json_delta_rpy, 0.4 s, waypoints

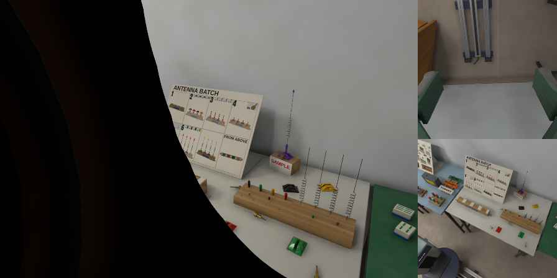R 776 119 262, 0 0 -100, 0 100 0, 96. Base. Camera 707 128 476, -52 75 -41, 83 56 -2

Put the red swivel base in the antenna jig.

{"arm": {"position": {"x": -15.3, "y": 18.0, "z": -6.1}, "rotation": {"roll": 0.0, "pitch": 0.0, "yaw": 3.5}}}
